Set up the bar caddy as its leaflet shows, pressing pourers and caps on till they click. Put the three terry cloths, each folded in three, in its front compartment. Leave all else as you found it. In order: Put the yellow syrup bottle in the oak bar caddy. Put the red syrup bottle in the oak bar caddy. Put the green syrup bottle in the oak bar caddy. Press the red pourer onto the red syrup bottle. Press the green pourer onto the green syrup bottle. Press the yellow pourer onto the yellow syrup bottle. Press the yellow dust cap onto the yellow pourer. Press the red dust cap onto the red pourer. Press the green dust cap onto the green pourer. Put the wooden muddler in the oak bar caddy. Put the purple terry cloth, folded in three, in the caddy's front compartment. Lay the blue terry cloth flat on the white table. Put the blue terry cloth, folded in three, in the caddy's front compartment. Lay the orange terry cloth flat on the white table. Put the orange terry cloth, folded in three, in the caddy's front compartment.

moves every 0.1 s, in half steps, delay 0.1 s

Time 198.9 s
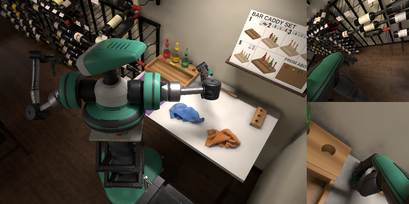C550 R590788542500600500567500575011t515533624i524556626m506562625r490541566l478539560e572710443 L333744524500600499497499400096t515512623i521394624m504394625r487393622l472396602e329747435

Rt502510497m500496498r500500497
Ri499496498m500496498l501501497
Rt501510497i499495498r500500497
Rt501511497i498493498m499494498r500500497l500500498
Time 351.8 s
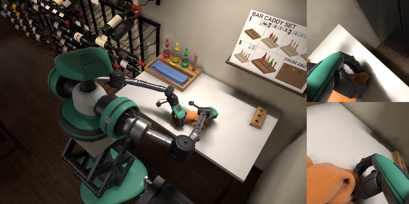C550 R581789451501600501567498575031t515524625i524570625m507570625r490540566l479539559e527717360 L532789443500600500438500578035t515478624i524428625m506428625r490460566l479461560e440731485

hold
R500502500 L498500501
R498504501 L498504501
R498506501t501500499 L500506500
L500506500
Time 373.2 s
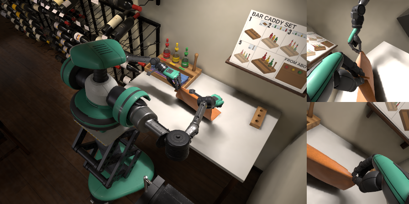C550 R580752445512599512571484568000t519546622i525557626m506549623r490543556l478542551e519690350 L533752483542585468435553555000t516463625i524451625m506453625r490457556l478459551e418730537

R484522486 L484520486500502504500
R486520487499502503500 L487520489500500504500
L492510493
R498502496
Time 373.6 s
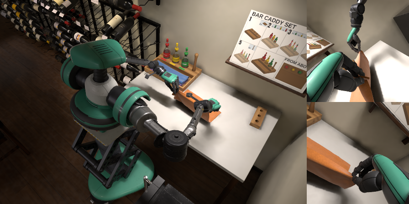C550 R577757442511599510573485567000t519546622i525557626m505548623r490543556l478542551e517689349 L529757480539586468434550555000t516463625i524451625m506453625r490457556l478459551e417731538

hold
R500500500
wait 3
L498500501
B493500500
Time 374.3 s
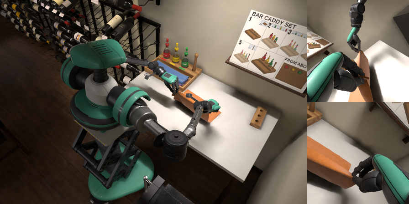C550 R577757442510599510573486567000t519546622i525557626m505548623r490543556l478542551e517689348 L529757479539586468433550555000t516463625i524451625m506453625r490457556l478459551e417731538

B478500499
B464500499
B457500498
B461500498
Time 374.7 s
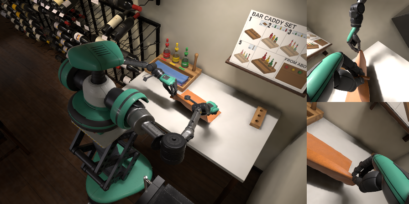C550 R572758436510599509573487567000t519546622i525557626m505548623r490543556l478542551e511689342 L525758474538586467433550555000t516463625i524451625m506453625r490457556l478459551e412732531

B473500499
hold
hold
hold
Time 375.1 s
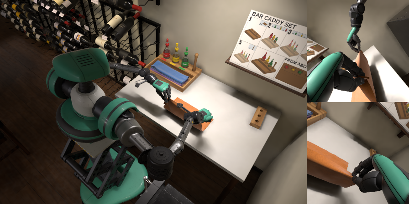C550 R563757424511599511573485566000t519546622i525557626m505548623r490543556l478542551e504689333 L516757462539586468434550556000t516463625i524451625m506453625r490457556l478459551e405731522

hold
hold
hold
hold
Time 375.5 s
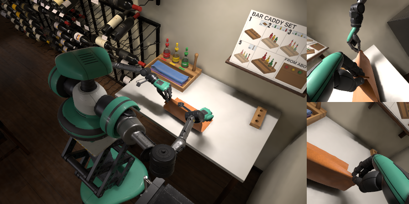C550 R564757426510599510573486567000t519546622i525557626m505548623r490543556l478542551e504689333 L517757464539586468434550555000t516463625i524451625m506453625r490457556l478459551e405732522

hold
hold
hold
hold
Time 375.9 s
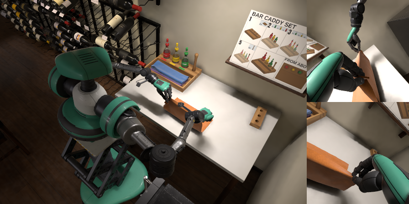C550 R564758426510599510573486567000t519546622i525557626m505548623r490543556l478542551e504689333 L517758464539586468434550555000t516463625i524451625m506453625r490457556l478459551e405732522

hold
R498508501 L497508499501500502500
R496518500 L494518497502500504500
R493524499500502500500 L490524494504500503500
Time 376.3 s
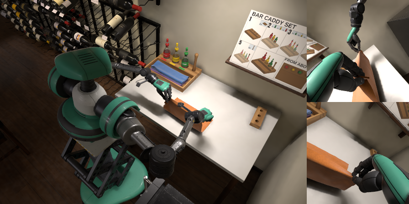C550 R564758426510599510573486567000t519546622i525557626m505548623r490543556l478542551e504689333 L517758464538587468433550555000t516463625i524451625m506453625r490457556l478459551e405732522

R490524498 L487526493505500504500
R489528497498502501500 L486528491505500504500
R489532497498502501500 L486530491505500504500
R489534497498504501500 L486532491505500506500
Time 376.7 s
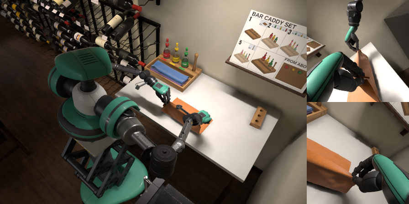C550 R562763425510599510574486566000t519546622i525557626m505548623r490543556l478542551e505690333 L514764462536589470432546557000t516463625i524451625m506453625r490457556l478459551e404732522

R489534497 L486532491505500506500
R488536495498502501500 L486534491505500506500
R488536495498502501500 L484534490505498506500
R488536495498504501500 L486534489506498508500e501494502
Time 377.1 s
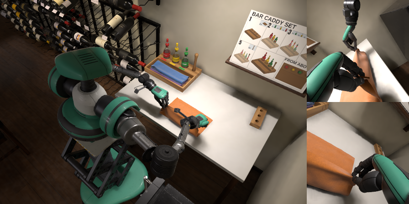C550 R560771425510599508575487565000t519546622i525557626m505548623r490543556l478542551e506692334 L511771460532591474430541559000t516463625i524451625m506454625r490457556l478459551e404733522

R488536495 L486534491506500508500e505494502
R487534493498502501500 L488532490506500508500e506498499
R487534493498502501500 L487532489506500508500e505500497
R487530493 L488528490505500506500
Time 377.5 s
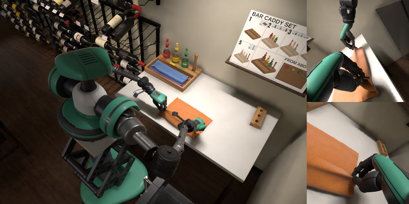C550 R557779423509599507577488563000t519546622i525557626m505548623r490543556l478542551e507694334 L508779458527594478428535560000t516463625i524451625m506454625r490457556l478459551e404733522

R489528492500502500500 L489528492505500506500
R490526494498502501500 L490522494505500506500
R493522495498502501500 L492518493505500504500
L495512496
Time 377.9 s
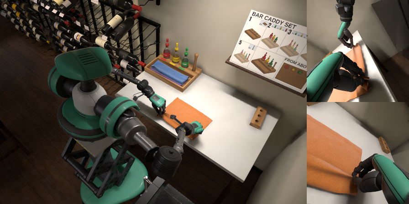C550 R555785422508599507577489562000t519546622i525557626m505548623r490543556l478542551e508695335 L506784456523596482426529561000t516463625i524451625m506454625r490457556l478459551e405733521

R497502499 L497504499501500502500
L498500501
R500500500
hold
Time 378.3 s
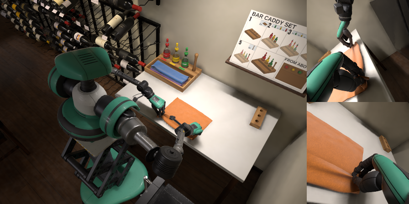C550 R554786422508599506578489562000t519546622i525557626m505548623r490543556l478542551e509696335 L505786456521596483426527561000t516463625i524451625m506454625r490457556l478459551e406733521

hold
R495494494 L496494497
R489488488502502499500 L492488493501500502500
R485484483503502496500 L490484489
R483484480 L488484486501500502500
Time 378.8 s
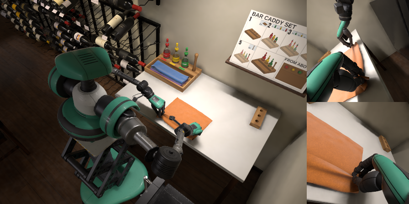C550 R553785421509599507578489562000t519546622i525557626m505548623r490543556l478542551e507695334 L505785455521596483426527562000t516463625i524451625m506454625r490457556l478459551e406733521

R482486478502500499500 L485488485502500504500
R480490479502500499500 L485492485
R480496479503502496500 L485496483504500503500
R479500477 L482498482
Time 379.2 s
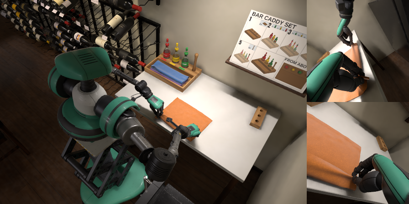C550 R549782416511599508578486561000t519546622i525557626m505548623r490543556l478542551e500691330 L501782452519597484425525562000t516463625i524451625m506454625r490457556l478459551e405732522

R479506477502502499500 L482504482501500502500
R479510477502502499500 L482508482501500502500
R480514479501502497500 L485512483502500504500
R481516481501504497500e477516485 L485514485
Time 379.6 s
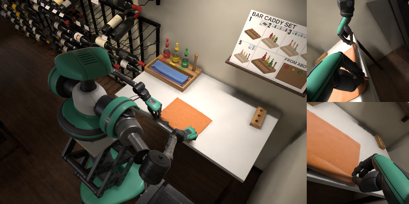C550 R545783412512599510579485560000t519546622i525556626m505548623r490543556l478542551e496691327 L498783449518597485425523562000t516463625i524451625m506454625r490457556l478459551e405733522

R485518483 L486516487501500502500
R486516487502502499500 L489514488503500501500
L494508492
hold
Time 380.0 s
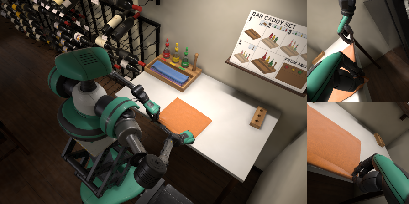C550 R542787408514599510580483558000t519546622i525556626m505548623r490543556l478542551e492693325 L495786446516598486425521562000t516463625i524451625m506454625r490457556l478459551e405735521

R500500500
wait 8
Lt505459478
Rt500522488i496485493m500494495r500500501l501499501 Lt503468485i496510495m499510492r500501501l500500501
Rt497497499i499502498m501511501r500499504l501498504 Lt500494496i500491501m500490499r500502504l501501503
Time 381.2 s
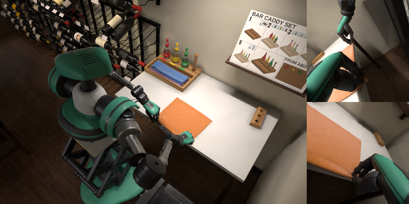C550 R541787408514598511580483558000t519546622i525557626m505548623r490543556l478542551e492694325 L495787445516598487425521563000t516463625i524451625m506454625r490457556l478459551e405735521

Rt496475503i499516500m501526503r500498508l500499505 Lt499517500i500479501m501476501r500502508l501502507
Rt496469503i499519500r500499505l500498507 Lt499524501i499475500m501473501r500501505l501502505
Rt497473502i500518500m501521501 Lt499524501i499479499m501477500
Rt499488500i500508500m501508500r500500502l501499503 Lt500510500i499489499m500489500r500500502l500500502
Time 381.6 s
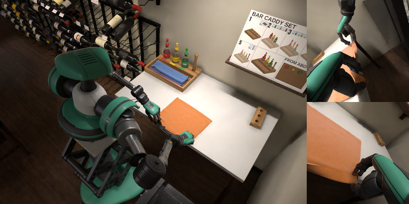C550 R541787408514598511580483558036t515522625i524573626m506572625r490541563l478539558e492694325 L495787445516598487425521563035t515479625i524429626m506428626r490459562l479461557e405735521

Rt500497500i500502500 Li500497500m500497500
Ri500499500r500500502 Lr500500502
Rr500500502 Lr500500502l501500502
Rt500501500
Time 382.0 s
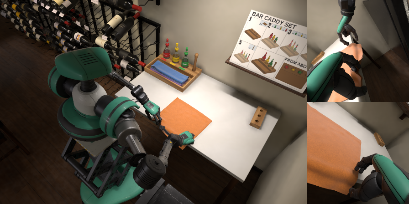C550 R541787408514598511580483558047t515516624i524578626m507578625r490541565l479539559e492694325 L495787445516598487425521563047t515484625i524423626m506422625r490459565l478461558e405735521

Rr500499501 L500498500r500501501
R500498500
hold
L498498501
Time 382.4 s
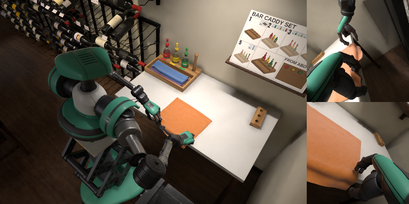C550 R542787408514598511580483558046t515516624i524577625m507578625r490540566l479539559e492694325 L495786445516598487425521563047t515484625i524423626m506422625r490460566l479461560e405735521

R500498500
R499496498 L500496500
R497488499 L499488498
R497480499 L497480495e505486504
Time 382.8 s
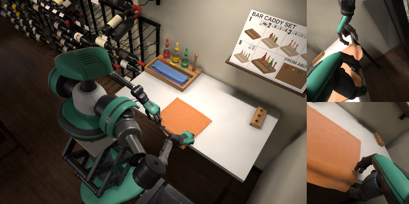C550 R541786408514598511580483558046t515516624i524577625m507578625r490540566l479539559e492693325 L495786445516598487425521563047t515484625i524423626m506422625r490460566l479461560e405735521

R499474498 L495474496
R499472498 L496472497
R498478501 L499478498499492503500
R500486500498498501500 L501486502500482504500
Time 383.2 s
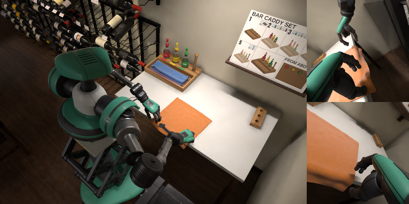C550 R541781408514598510580483558046t515516624i524577625m507578625r490540566l479539559e489690324 L494781445516598487425521562047t515484625i524423626m506422625r490460566l479461560e405732522

R501490502497498504500 L504490503502474504500
R505492504497496504500 L506492503502470504500
R505494506497496504500 L510494506502468504500
R506494508497496504500 L512492510503468505500
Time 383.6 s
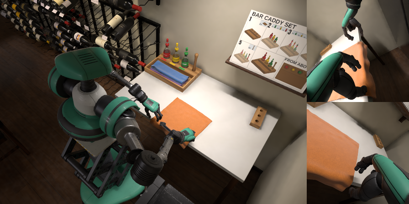C550 R542779408512599509579485560046t515516624i524577625m507578625r490540566l479539559e490686325 L495779445515598490413518547047t515484625i524423626m506422625r490460566l479461560e405735521

R507494510497498504500 L514494513503466505500
R507494510496498505500 L516494514503464505500
R510494511496496505500 L517494516502464504500
R509496513497496504500 L517496516503464505500
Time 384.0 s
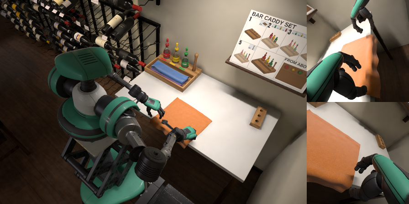C550 R543778410508599506578490562046t515516624i524577625m507578625r490540566l479539559e493684328 L499777448513599495404514524047t515484625i524423626m506422625r490460566l479461560e408738518

R509496513497496504500 L519496515503462505500
R510496511496496505500 L518498513503462505500
R510498511497496504500 L515500512501464506500
R508500512497496504500 L514500513500464504500e526500480
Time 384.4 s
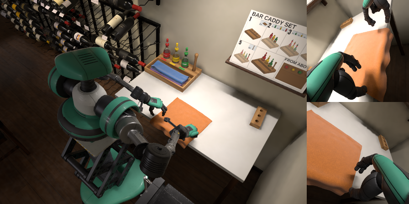C550 R545778413505600504576494565046t515516624i524577625m507578625r490540566l479539559e497682331 L502777452509600500400509497047t515484625i524423626m506422625r490460566l479461560e413740513

R507500510497496504500 L513502511500464504500
R506502511498496501500 L512504510500464504500
R508506512498496501500 L512506510499464503500
R509508509498494501500 L512508510499466503500
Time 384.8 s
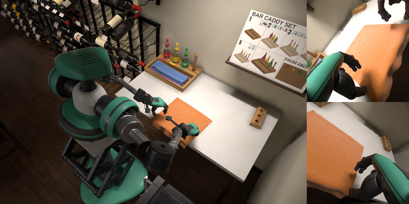C550 R546778415503600502574496567046t515516624i524577625m507578625r490540566l479539559e501682333 L505778454506600501405506471047t515484625i524423626m506422625r490460566l479461560e418741508

R507508510499494503500 L511510508498468505500
R507508510 L509510509500468504500e524494481
R507510510498496501500 L509510509499470503500e526482489
R507510510498496501500 L509512509499472503500e522486486
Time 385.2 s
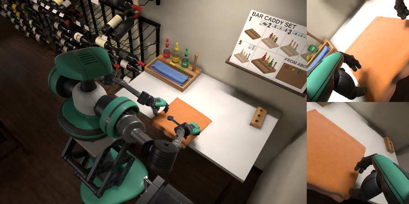C550 R548780417502600501572498569046t515516624i524577625m507578625r490540566l479539559e504683335 L507780456503600501414503449047t515484625i524423626m506422625r490460566l479461560e422742503

R506510508498496501500 L508512507499474503500e517498480
R504510507498496501500 L507512505499474503500e515504477
R504510507 L507510505499478503500
R505510506500498500500 L506510503499480503500
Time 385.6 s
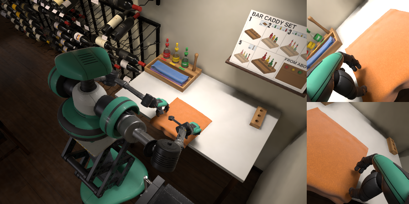C550 R549783418501600500570499572046t515516624i524577625m507578625r490540566l479539559e507685337 L509783458501600500426501433047t515484625i524423626m506422625r490460566l479461560e426741500

R503506505501498502500 L502506504
R501502502 L501502502500496500500
hold
hold
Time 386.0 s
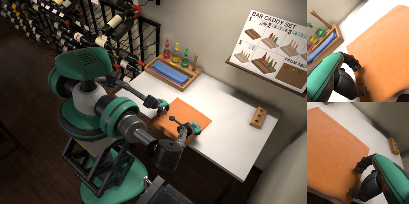C550 R550784419500600500569500572046t515516624i524577625m507578625r490540566l479539559e509686337 L510784458500600500431500428047t515484625i524423626m506422625r490460566l479461560e428742497

hold
hold
hold
R502498499
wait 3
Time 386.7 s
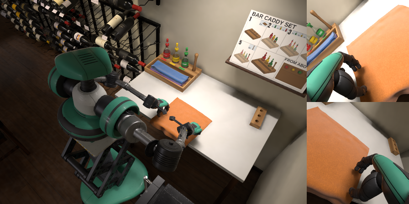C550 R550784419500600500569500572046t515516624i524577625m507578625r490540566l479539559e509686337 L510784458500600500431500428047t515484625i524423626m506422625r490460566l479461560e428742497

R500502500 L500504500
R498506501 L498508501
R498510501 L498510501
R500512500 L498510501
R500512500 L498512501
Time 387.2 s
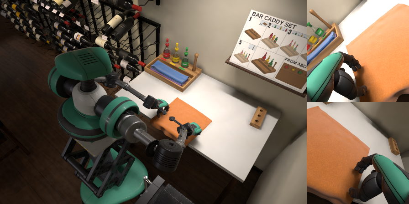C550 R550785419500600500569500572046t515516624i524577625m507578625r490540566l479539559e509687338 L509785458500600500431500428047t515484625i524423626m506422625r490460566l479461560e427742497

R500512500 L496512502
R500510500 L496510502
R500508500 L498508501
hold
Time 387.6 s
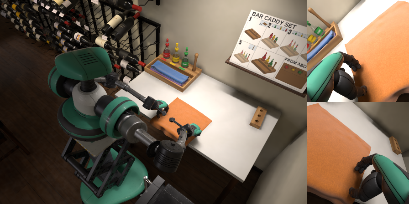C550 R550788419500600500569500572046t515516624i524577625m507578625r490540566l479539559e510689338 L509788459500600500431500428047t515484625i524423626m506422625r490460566l479461560e426743497

hold
hold
L500500500
R498502501 L500502500
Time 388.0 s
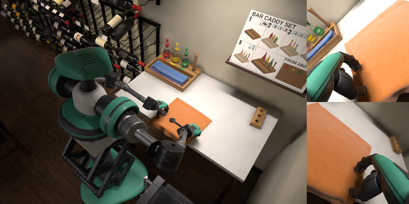C550 R550788419500600500569500572046t515516624i524577625m507578625r490540566l479539559e510689338 L509788459500600500431500428047t515484625i524423626m506422625r490460566l479461560e426743497

R500504500 L500504500
R500506500 L500506500
R500506500 L500506500
R500506500 L500506500
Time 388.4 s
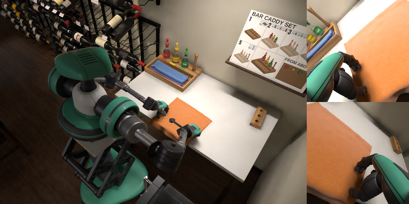C550 R550789419500600500569500572046t515516624i524577625m507578625r490540566l479539559e510690338 L509789459500600500431500428047t515484625i524423626m506422625r490460566l479461560e426744497

R499506498 L500506500
Rm499500500 L500506500t500499500
hold
R500506500
hold
Rt501500500 Lm500501500
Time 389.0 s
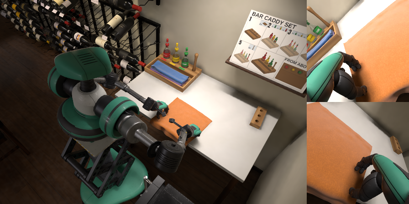C550 R550789419500600500569499572046t515516624i524577625m506577625r490540566l479539559e511690338 L509790459500600500431500428047t515484625i524423626m506423625r490460566l479461560e426744497

hold
Rt501502500i500498500m500498501 L500506500t500497500i500503500m500502500
Rt501505500i500495500m500496500 Lt500495500i500505500m500505500
Rm500495500 Li500505500
Ri500495500m500495500 Lt500495500i500506500m500505500
Rt500504500i500495500m500495500 Lt500495500i500506500m500505500
Rt500504500i500495500m500495500 Lt500495500i500506500m500505500
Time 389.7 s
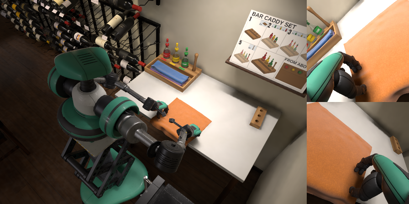C550 R550789419500600500569499572038t515519624i524571625m506572625r490540566l479539559e511690338 L509790459500600500431500428037t515480625i524429626m506429625r490460566l479461560e426744497

Rt500505500i500495500m500495500 Lt500495500i500506500m500505501
Rt500505500i500495500m500496500 Lt500494500i500506500m500505501
Rt500505500i500495500m500496500 Lt500494500i500507500m500505500
Rt500506500i500494500m500496500 Lt500494500i500507500m500506500
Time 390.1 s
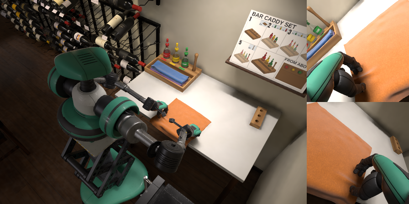C550 R550789419500600500569500572031t515521625i524566626m506567625r490540566l479539559e511690338 L509790459500600500431500428027t515476625i524434626m506434626r490460566l479461560e426744497

Rt500506500i500494500m500496501 L500506500t500493500i500507500m500506500
Rt500507500i500494500m500496501 Lt501493500i500507500m500505500
Rt500507500i500494500m500495500 Lt501493499i500508499m500506499
R501506497t501507500i500493500m500494500 Lt500493499i500508499m500506500
